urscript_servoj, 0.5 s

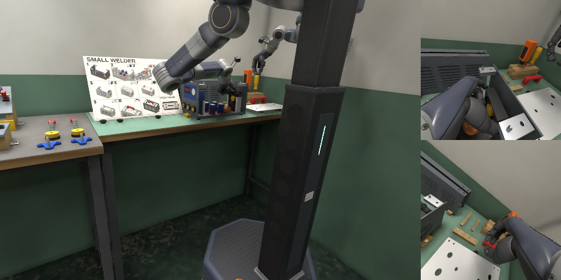R joints 80 85 -81 114 69 -69 35, 463 -317 1037, 0 0 -100, 100 0 0, 8, tips 14 35 124, 23 58 125, 6 59 125, -10 40 66, -22 39 60. L joints 26 50 -96 103 14 -48 104, 440 -129 928, -3 -71 -70, -100 4 -1, 60, tips 15 4 124, 15 -98 125, 6 -43 73, -10 -41 63, -21 -40 58. Torso joints 601. Base. Camera -550 689 1104, 78 -53 -34, -55 -83 5
servoj([1.4032, 1.4906, -1.4198, 1.9865, 1.1957, -1.2012, 0.6161]) # right
rq_move(233) # right
set_thumb([0.014, 0.035, 0.124]) # right
set_index([0.023, 0.058, 0.125]) # right
set_middle([0.006, 0.059, 0.125]) # right
set_ring([-0.010, 0.040, 0.066]) # right
set_little([-0.022, 0.039, 0.060]) # right
servoj([0.4522, 0.8744, -1.6691, 1.7905, 0.2413, -0.8378, 1.8115]) # left
rq_move(97) # left
set_thumb([0.015, 0.004, 0.124]) # left
set_index([0.015, -0.098, 0.125]) # left
set_middle([0.006, -0.043, 0.073]) # left
set_ring([-0.010, -0.041, 0.063]) # left
set_little([-0.021, -0.040, 0.058]) # left
set_torso([0.601])
set_base([0.000, 0.000, 0.0000])

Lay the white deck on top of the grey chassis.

servoj([1.4032, 1.4897, -1.4211, 1.9870, 1.1940, -1.2006, 0.6168]) # right
rq_move(232) # right
set_thumb([0.015, 0.035, 0.124]) # right
set_little([-0.021, 0.039, 0.060]) # right
servoj([0.5460, 0.9202, -1.6978, 1.8639, 0.3028, -0.8386, 1.7848]) # left
rq_move(96) # left
set_middle([0.006, -0.044, 0.074]) # left
set_ring([-0.010, -0.040, 0.066]) # left
set_little([-0.021, -0.039, 0.059]) # left
